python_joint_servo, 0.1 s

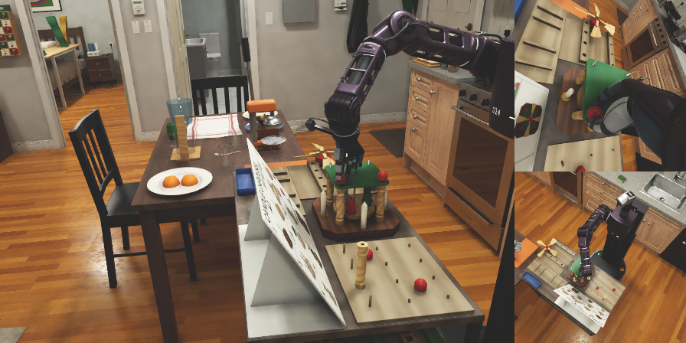R joints 112 -4 -145 70 136 -75 171, 518 -27 165, 14 21 -97, -53 -81 -25, 20, tips 14 22 104, 20 55 106, 5 55 105, -8 34 52, -17 33 47. Torso joints 757. Base. Camera 800 914 617, -6 -91 -40, -99 9 -5
arm.servo_j([1.957, -0.075, -2.529, 1.225, 2.368, -1.309, 2.981])
arm.gripper.move(0.020)
arm.move_thumb(0.014, 0.022, 0.104)
arm.move_index(0.020, 0.055, 0.106)
arm.move_middle(0.005, 0.055, 0.105)
arm.move_ring(-0.008, 0.034, 0.052)
arm.move_little(-0.017, 0.033, 0.047)
torso.move(0.757)
base.move(0.000, 0.000, 0.000)

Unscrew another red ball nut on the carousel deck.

arm.servo_j([1.962, -0.027, -2.448, 1.334, 2.138, -1.274, 2.768])
arm.gripper.move(0.006)
arm.move_thumb(0.013, 0.030, 0.102)
arm.move_index(0.019, 0.048, 0.104)
arm.move_middle(0.005, 0.051, 0.103)
arm.move_ring(-0.008, 0.034, 0.051)
arm.move_little(-0.017, 0.033, 0.046)
torso.move(0.758)
